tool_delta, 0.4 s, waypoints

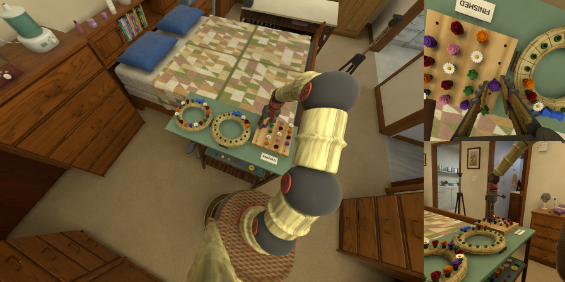R 354 826 533, 0 100 0, -100 0 6, 29. Base. Camera 1717, 0 90 45, 100 0 0

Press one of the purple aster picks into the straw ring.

R511542464500500501494 B500500500
